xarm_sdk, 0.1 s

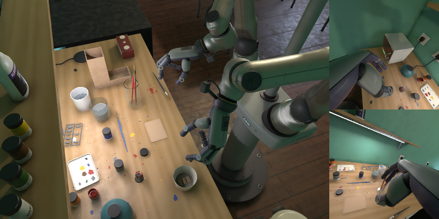R 475 -63 1045, 38 10 -92, 78 -57 26, 52, tips 17 18 137, 26 87 138, 5 85 138, -11 31 88. L 539 247 1078, 60 -29 -75, -6 -95 32, 55, tips 17 -16 137, 26 -87 138, 6 -88 138, -11 -31 89. Camera 727 551 1690, -22 -58 -79, -94 35 0
right.set_servo_cartesian([474.9, -62.6, 1045.2, 164.3, -17.1, 58.8])
right.set_gripper_position(419)
right.move_thumb(16.7, 17.9, 137.0)
right.move_index(25.8, 87.4, 138.3)
right.move_middle(5.5, 85.4, 138.0)
right.move_ring(-10.9, 30.9, 88.3)
left.set_servo_cartesian([539.1, 247.1, 1078.2, 156.8, -35.6, 10.5])
left.set_gripper_position(443)
left.move_thumb(16.7, -15.9, 137.0)
left.move_index(25.7, -87.2, 138.3)
left.move_middle(5.5, -87.8, 138.0)
left.move_ring(-10.9, -31.0, 88.5)

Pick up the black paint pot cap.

right.set_servo_cartesian([511.2, -31.0, 1010.8, 169.4, -9.6, 64.3])
right.set_gripper_position(385)
right.move_thumb(16.7, 19.6, 136.5)
right.move_index(25.8, 83.4, 137.9)
right.move_middle(5.5, 83.1, 138.0)
right.move_ring(-11.1, 30.9, 88.5)
left.set_servo_cartesian([595.0, 241.6, 1051.9, 161.9, -34.2, -3.7])
left.set_gripper_position(423)
left.move_thumb(16.7, -20.0, 136.5)
left.move_index(25.7, -83.6, 137.8)
left.move_middle(5.5, -85.6, 138.0)
left.move_ring(-11.0, -30.5, 86.9)
